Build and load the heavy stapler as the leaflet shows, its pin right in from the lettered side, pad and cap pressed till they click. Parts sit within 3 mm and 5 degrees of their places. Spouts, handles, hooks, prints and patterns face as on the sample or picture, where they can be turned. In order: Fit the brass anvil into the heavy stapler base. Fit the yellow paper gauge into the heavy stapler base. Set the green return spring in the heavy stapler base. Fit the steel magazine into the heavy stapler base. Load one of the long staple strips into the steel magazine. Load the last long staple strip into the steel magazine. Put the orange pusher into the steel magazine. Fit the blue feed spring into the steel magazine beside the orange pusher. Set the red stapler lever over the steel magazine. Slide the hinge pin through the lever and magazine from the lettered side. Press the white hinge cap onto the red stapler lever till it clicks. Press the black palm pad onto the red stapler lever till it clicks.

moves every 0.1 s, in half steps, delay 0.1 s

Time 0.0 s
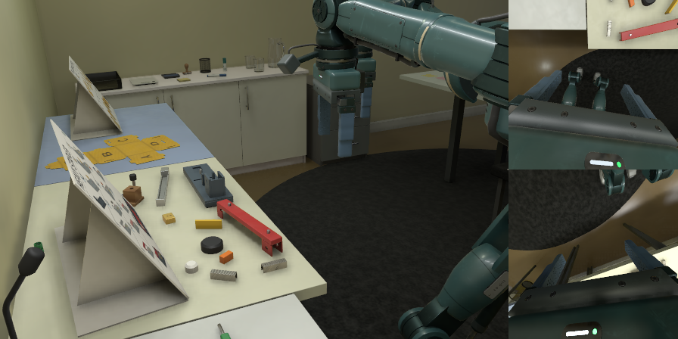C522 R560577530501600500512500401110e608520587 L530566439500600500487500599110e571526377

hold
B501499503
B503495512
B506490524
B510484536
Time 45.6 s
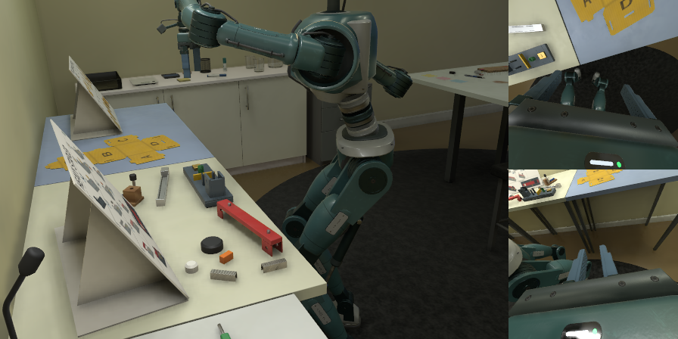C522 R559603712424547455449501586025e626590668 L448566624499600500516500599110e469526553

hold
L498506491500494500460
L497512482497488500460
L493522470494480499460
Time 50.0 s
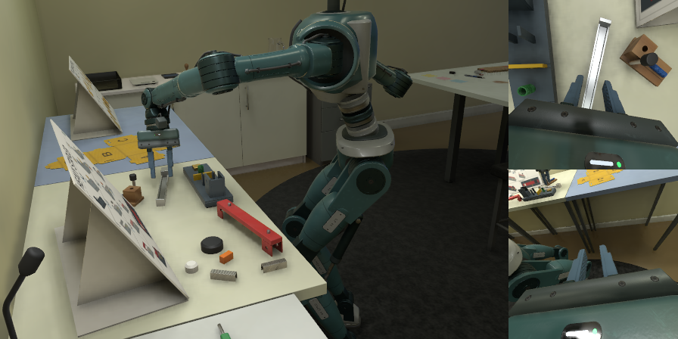C522 R559603712424547455449501586025e626590668 L430625549504593463401500489036e476549518

L500528500
L500520500
hold
hold
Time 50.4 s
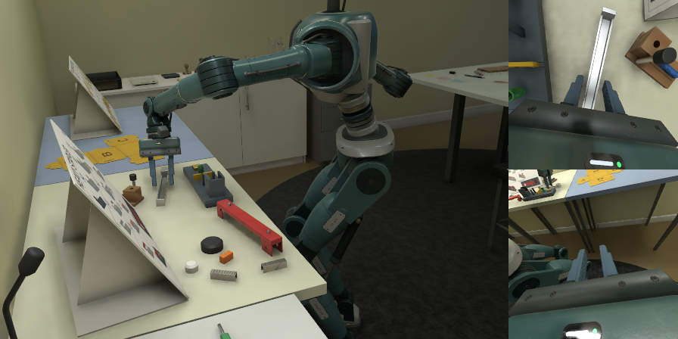C522 R559603712424547455449501586025e626590668 L430630549504593462401500489036e476552519

hold
L499500498501500502478
hold
L500500500500500500500
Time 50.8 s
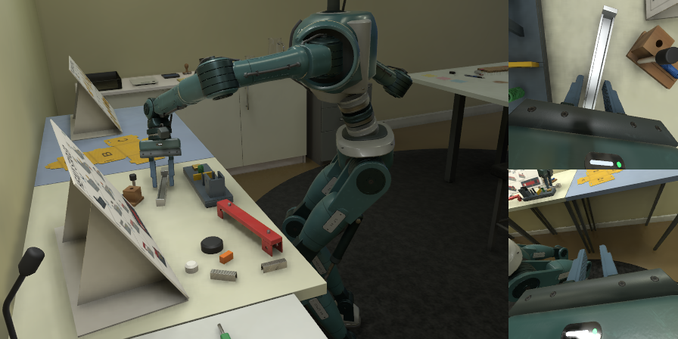C522 R559603712424547455449501586025e626590668 L430630549503593463401499489026e476551519

hold
hold
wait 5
L500484500
L500468500500498500500
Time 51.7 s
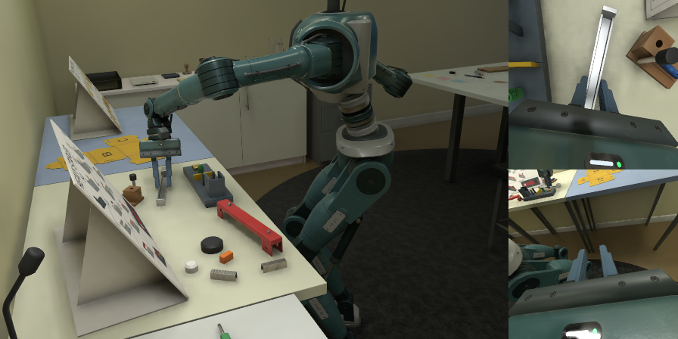C522 R559603712424547455449501586025e626590668 L430630549504593463401499489021e476551519

L500450500502490503500e504472489
L503442500503482508500
L503446500504474512500
L506458501507470512500
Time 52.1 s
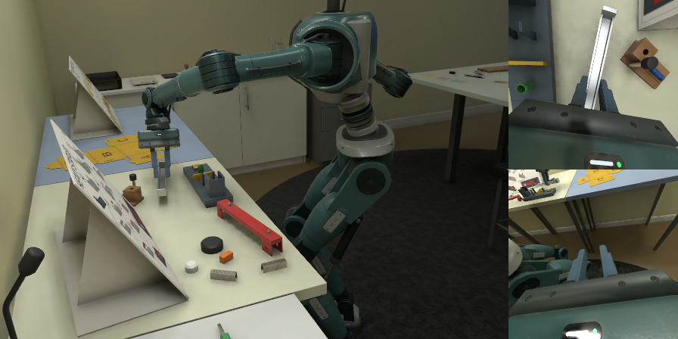C522 R559603712424547455449501586025e626590668 L430620549503593465402496480021e478546516

L506464501507468512500
L506464501507466512500
L506464501507466512500
L507464500507466512500
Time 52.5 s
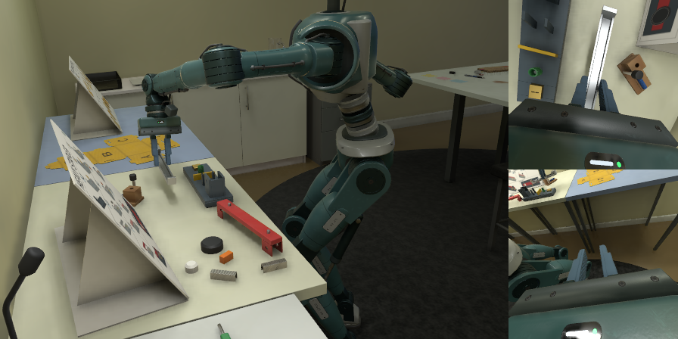C522 R559603712424547455449501586025e626590668 L432612549502595470411489457021e481543512

L506464501507466512500
L506464501507466512500
L506464501507466510500
L506464501507466510500
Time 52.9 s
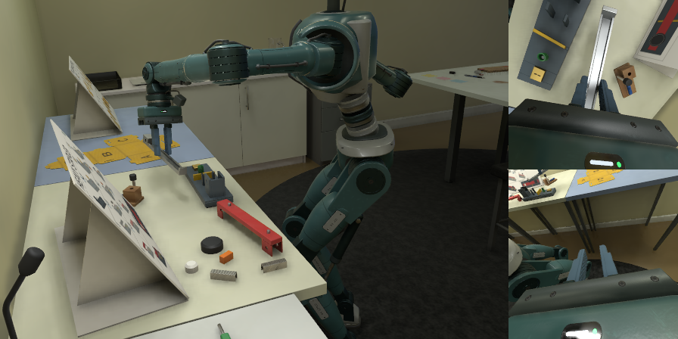C522 R559603712424547455449501586025e626590668 L433605549500597476425484436021e484541508

L506462501507466510500
L506462501507464510500
L506464501509464508500
L506464501509466508500e515486486
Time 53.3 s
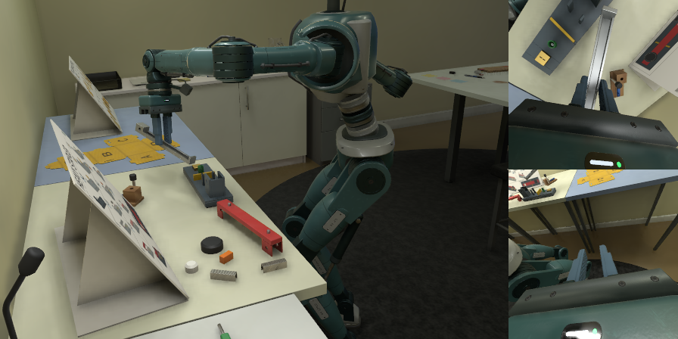C522 R559603712424547455449501586025e626590668 L434597549500598481445484418021e487539505

L507464500509466508500e514482489
L507468500508464507500e513486490
L510472500508464507500
L512476499508464507500
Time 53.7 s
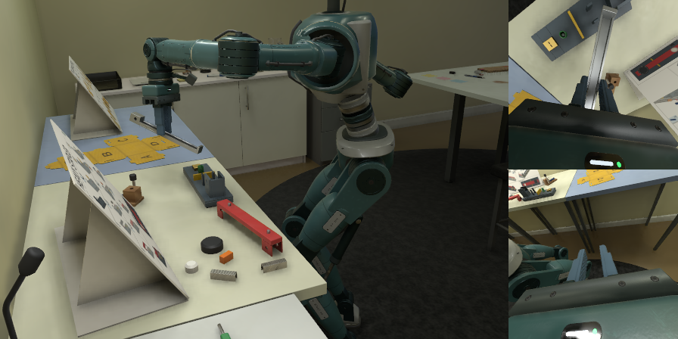C522 R559603712424547455449501586025e626591668 L436590549498599487469487406021e490537502

L513482497509464506500
L513486497509464506500
L514492499509464506500
L516494498508464504500
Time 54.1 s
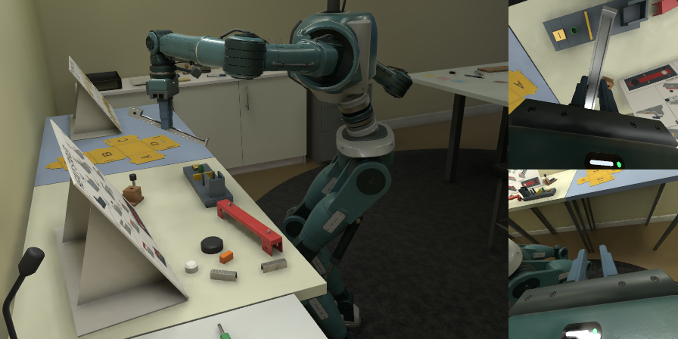C522 R559603712424547455449501586025e626591668 L438587549496600493495493400021e494537499

L519496498510464503500
L519498498510462503500
L520500497510462503500
L519500495510464503500
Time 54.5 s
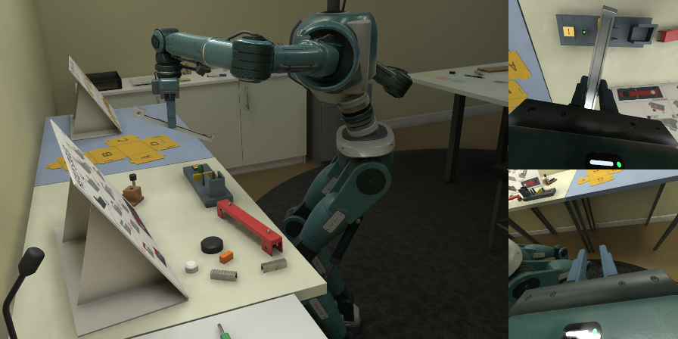C522 R559603712424547455449501586025e626591668 L442587548495600499523500403021e498538495

L518498497511464502500
L519498498510464500500
L519500498510464500500
L519500498510464500500
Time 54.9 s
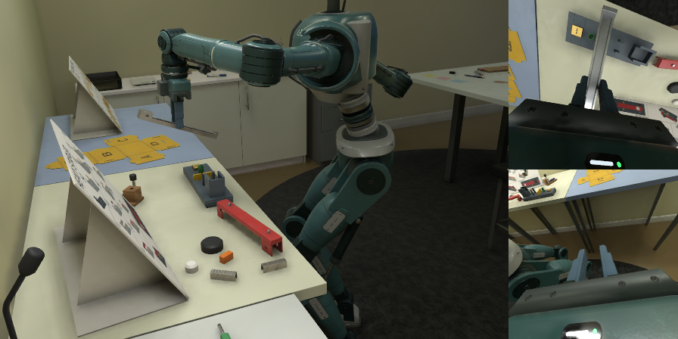C522 R559603712424547455449501586025e626591668 L446587548494600505547507412021e503540492

L518498497510464500500
L519498495510464497500
L520500497510464497500
L519500498510464497500
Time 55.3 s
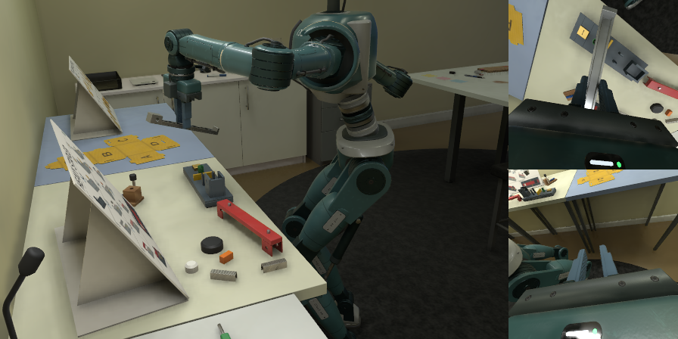C522 R559603712424547455449501586025e626591668 L450587547493599511569513429021e508542489

L516504498510464497500
L516508498510464497500
L516512498510464497500
L514514499512466496500
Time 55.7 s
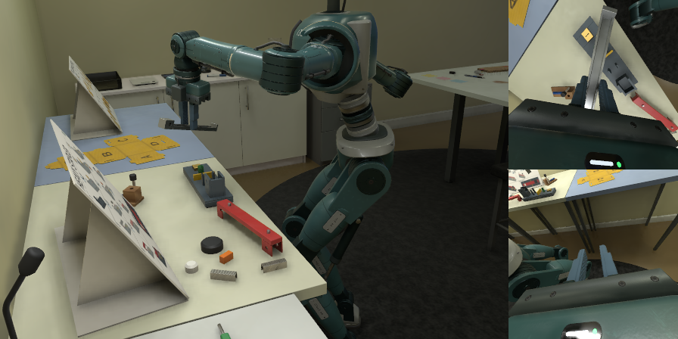C522 R559603712424547455449501586025e626591668 L454588547491598516585516450021e513544486

L512518499511466494500
L512524499511466494500
L512528499511466494500
L510530497511466494500
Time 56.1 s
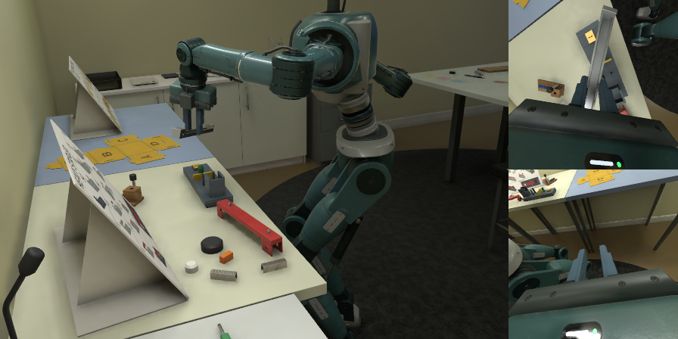C522 R559603712424547455449501586025e626591668 L456593546490597522595515475021e518546484

L509530498511466494500
L509532498512466493500
L510532500511466492500
L510532500511466492500
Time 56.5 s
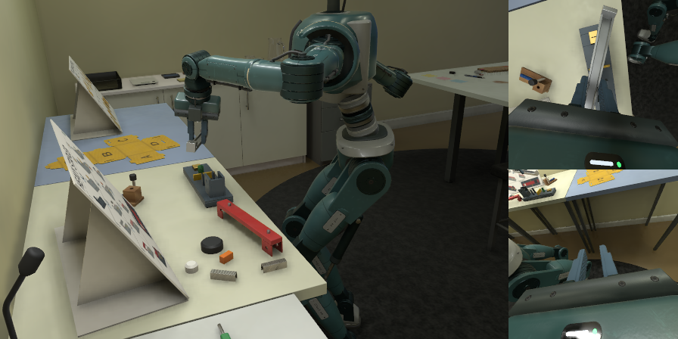C522 R559603712424547455449501586025e626591668 L458599546489595528599512500021e522547483

L510530500511468492500
L509528498511470492500
L507526500510472493500
L506522498508478494500
